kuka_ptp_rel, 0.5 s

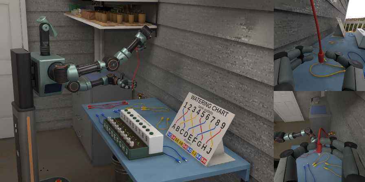R joints 93 8 40 58 -111 39, 681 -138 448, 19 78 -60, 97 -24 0, 6, tips 0 -13 129, 12 9 130, -12 11 130. L joints 44 -11 56 72 -65 9, 706 -83 145, 34 -94 -8, -94 -34 -8, 28, tips 0 23 130, 12 -22 131, -12 -22 131. Torso joints 659. Base. Camera -653 -2169 842, 53 80 -28, 84 -55 2

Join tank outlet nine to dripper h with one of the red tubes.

R: PTP_REL {A1 0.02, A2 0.00, A3 -0.06, A4 -0.01, A5 0.02, A6 -0.03}
R: GRIP(0.0)
L: PTP_REL {A1 -0.56, A2 0.04, A3 2.25, A4 -2.82, A5 -1.16, A6 2.58}
L: GRIP(14.6)
L: SET_thumb({thumb_x 0.0, thumb_y -4.7, thumb_z 0.1})
L: SET_index({index_x 0.0, index_y 8.5, index_z -0.3})
L: SET_middle({middle_x 0.0, middle_y 8.5, middle_z -0.3})
